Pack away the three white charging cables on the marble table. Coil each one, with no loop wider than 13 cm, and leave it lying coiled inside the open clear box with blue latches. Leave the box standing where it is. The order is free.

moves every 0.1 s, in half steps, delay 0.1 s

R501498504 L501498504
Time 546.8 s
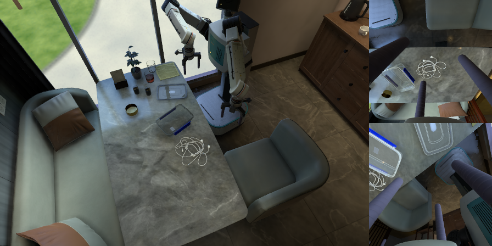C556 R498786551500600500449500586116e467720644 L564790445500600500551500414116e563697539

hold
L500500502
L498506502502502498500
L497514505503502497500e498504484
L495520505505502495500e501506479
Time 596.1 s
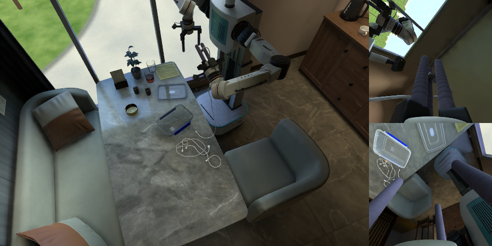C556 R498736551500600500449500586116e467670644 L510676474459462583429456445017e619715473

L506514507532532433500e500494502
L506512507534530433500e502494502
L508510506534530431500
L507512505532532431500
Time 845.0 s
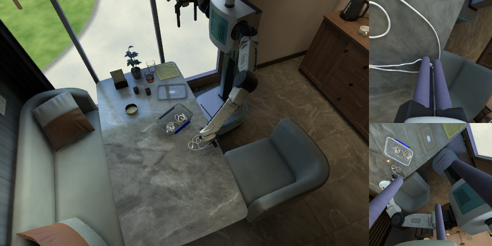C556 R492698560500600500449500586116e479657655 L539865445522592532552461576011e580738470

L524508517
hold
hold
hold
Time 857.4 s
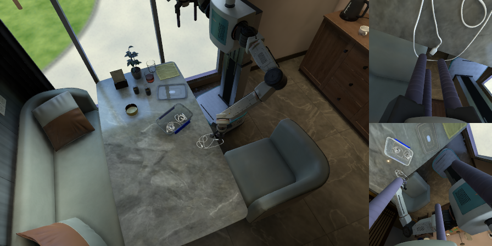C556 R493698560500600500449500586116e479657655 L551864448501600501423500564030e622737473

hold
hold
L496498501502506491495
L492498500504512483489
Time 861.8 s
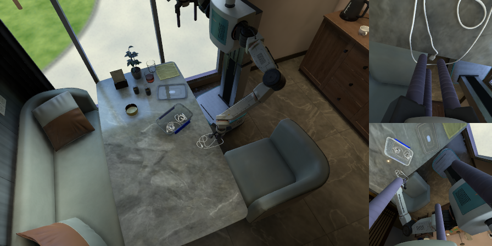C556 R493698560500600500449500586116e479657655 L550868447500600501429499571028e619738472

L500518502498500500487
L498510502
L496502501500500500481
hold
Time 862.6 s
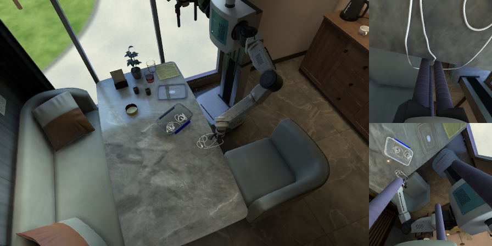C556 R493698560500600500449500586116e479657655 L550873447500600501430500571013e616740471

L496496501498500500500
hold
hold
L498486502
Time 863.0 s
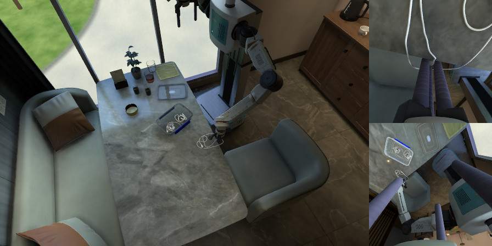C556 R493698560500600500449500586116e479657655 L550873447500600500430500571012e616740471

L501474504
L501464504
L501460504
L496458501500496500500
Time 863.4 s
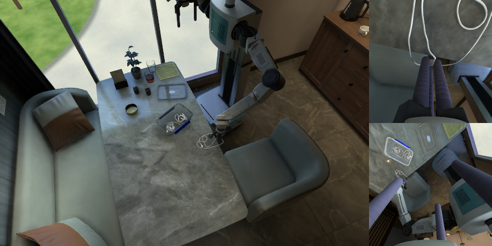C556 R492698560500600500449500586116e479657655 L549867447500600500430500571012e619738472

L492460500500488500500
L484462500502478500500
L477462497502470500500
L474462496500468500500
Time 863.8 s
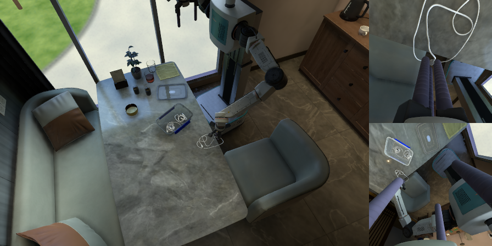C556 R493698560500600500449500586116e479657655 L547859447499600501421499562012e622736473

L475462498500468500500
L477466499500470498500
L481468498500474498500
L485474499500480500500
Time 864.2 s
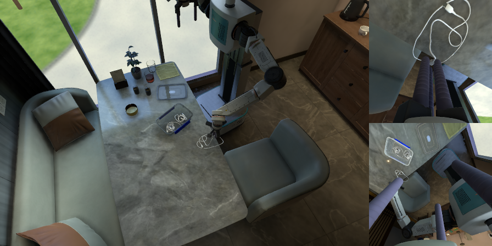C556 R493698560500600500449500586116e479657655 L541852446500600500409500541012e621735472

L490482500500486500500
L494490501
hold
hold
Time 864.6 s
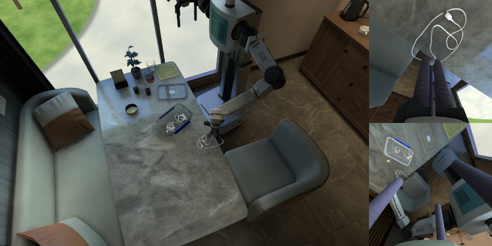C556 R493698560500600500449500586116e479657655 L539849445500600501406500533012e620734472

L498492502500490500500
L495484503500476500500
L486470503500456500500e498498500
L480458504502438500500e496498499
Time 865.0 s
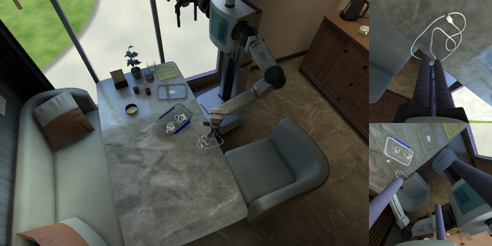C556 R493698560500600500449500586116e479657655 L538846445500600501402500521012e620733472

L476454503502428498500
L474452502502424498500
L476452501502424498500
L476452501502424498500
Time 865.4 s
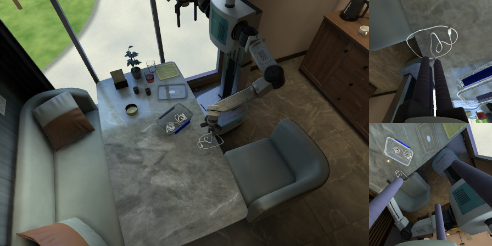C556 R492698560500600500449500586116e479657655 L533837445500600502406501466012e618732471

L476452501502426498500
L476452501502426498500
L475452499503424497500e478492495
L475452498503424497500
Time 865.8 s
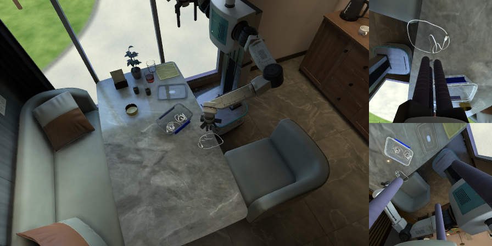C556 R493698560500600500449500586116e479657655 L527826445500600503440503420012e616728471

L477454499501424496500
L477450497501424496500
L477450499503424495500
L477450499503424493500
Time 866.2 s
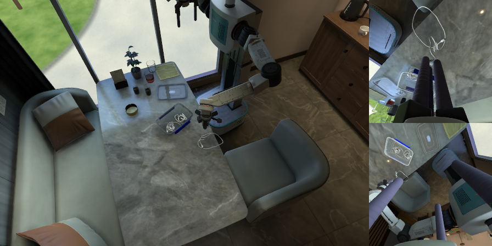C556 R493698560500600500449500586116e479657655 L522816444501600505494505400012e612725470

L482446502505422493500
L485440507508422492500e477480499
L488436511512424489500
L492432518515426486500
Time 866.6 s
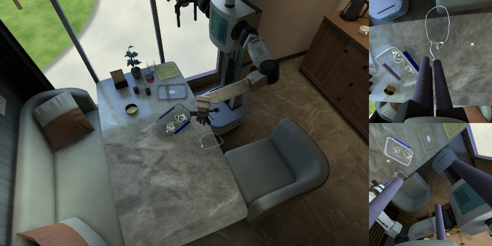C556 R492698560500600500449500586116e479657655 L517804444502599511552509415012e608720470

L495428524517426484500
L498426525518426480500
L500426527519426475500e470466505
L498426527519428473500e471466507
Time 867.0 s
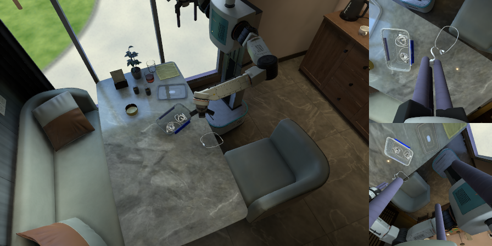C556 R493698560500600500449500586116e479657655 L516789448505597526590507457012e603712471

L500426527516430472500e471460509
L500426527516430470500e470456511
L501424531517430465500e466452514
L501424531518432463500e465452516
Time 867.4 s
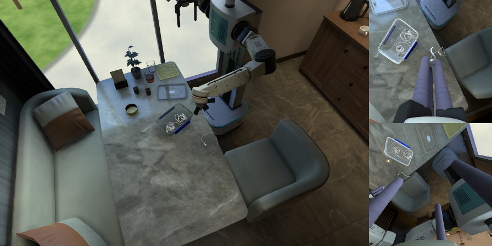C556 R493698560500600500449500586116e479657655 L516773454507591541599487511012e599704473

L499424531518432461500e465452518
L499424531517432459500e468454520
L499424531525434466500
L498430527534434480500
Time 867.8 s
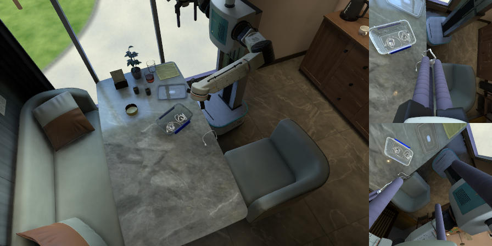C556 R492698560500600500449500586116e479657655 L515756460507582557573457553012e594693477

L495442522543436498500e548516493
L494452518553440515500e574546483
L493458514559446524500e579554486
L490458510563452527500e573558489
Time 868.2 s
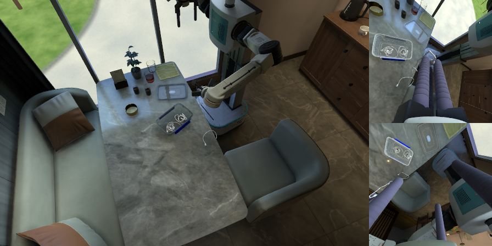C556 R493698560500600500449500586116e479657655 L514744464474557578546436562012e604694476

L488456511569458525500
L489452513578464525500
L492452510584472526500
L495454507580480527500
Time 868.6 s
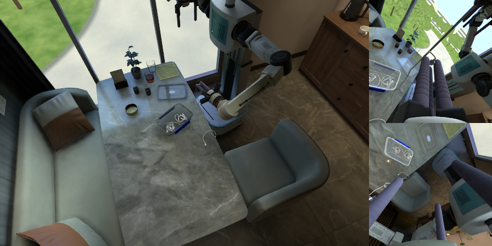C556 R492698560500600500449500586116e478657655 L511735465443503582544417534012e621709475

L497458505571488525500
L499468504553496519500
L501480506531500511500
L501490506513500505500
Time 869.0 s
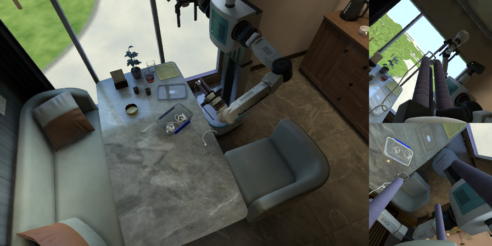C556 R493698559500600500449500586116e478657655 L510727465440458568556417497012e626721474

hold
hold
L503496505500500500500
hold
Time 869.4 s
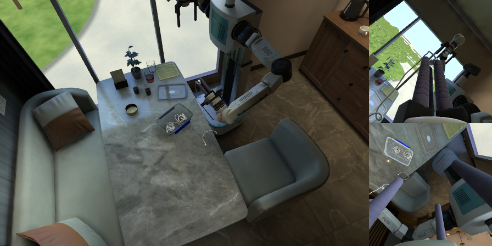C556 R493698560500600500449500586116e479657655 L511727465441454567557418495012e626722474

hold
hold
hold
hold
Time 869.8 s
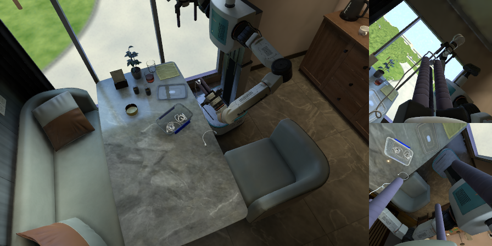C556 R493698560500600500449500586116e479657655 L511727465441454566557418494012e626722474

hold
hold
hold
hold
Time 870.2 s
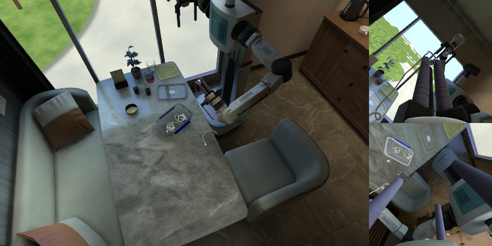C556 R493698560500600500449500586116e479657655 L511727465441454567557418494012e626722474

hold
hold
hold
hold
